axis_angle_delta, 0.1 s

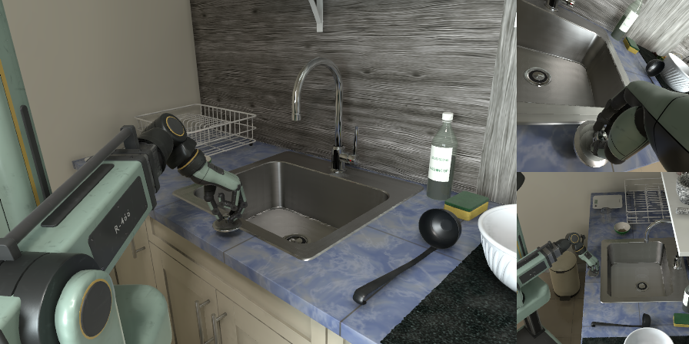R 206 470 226, 0 0 -100, 98 19 0, 12, tips 15 33 124, 24 59 125, 5 60 125, -10 41 59. Camera 340 -344 637, -6 93 -35, 100 5 -6

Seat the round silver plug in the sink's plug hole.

position: 0.0 0.0 4.3; rotation: -0.85 -0.50 -0.18 0.1; gripper: 0.0; thumb: 0.2 1.9 -0.7; index: -0.2 -1.1 -0.4; middle: 0.0 -0.9 -0.4; ring: 0.0 0.1 -0.3
